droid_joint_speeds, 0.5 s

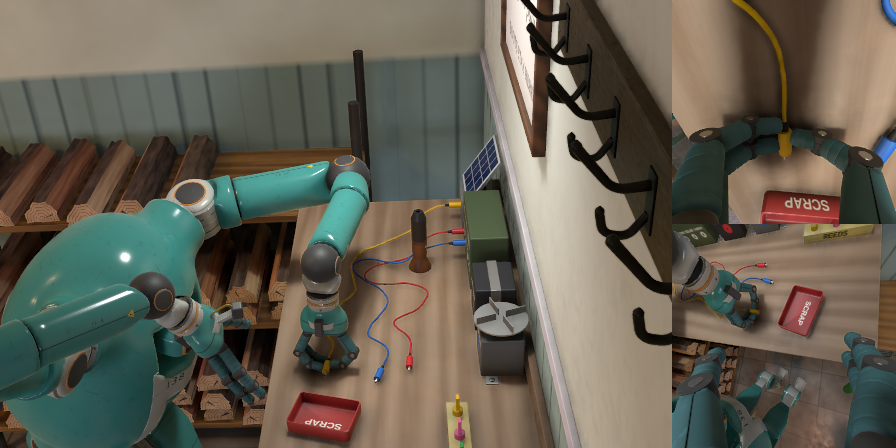R joints 10 126 45 138 121 -47 136, 361 -122 173, 36 46 -81, 47 -84 -26, 126, tips 0 -75 146, 12 74 147, -12 74 147. L joints 107 57 -74 119 95 -84 -88, 414 73 0, -1 -7 -100, 99 11 -1, 6, tips 0 14 129, 12 -9 130, -12 -11 130. Torso joints 410. Base. Camera 975 -1133 1141, -33 78 -52, 93 35 -8

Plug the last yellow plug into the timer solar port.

[0.00, 0.01, 0.00, 0.00, 0.00, 0.00, 0.00, 0.00, 0.000, 0.000, 0.000, 0.000, 0.000, 0.000, 0.000, 0.000, 0.000, 0.06, 0.25, 0.09, 0.05, 0.05, -0.09, 0.19, 1.00, 0.000, -0.004, -0.003, 0.000, 0.005, -0.003, 0.000, 0.003, -0.002, 0.000, 0.000, 0.000, 0.000]
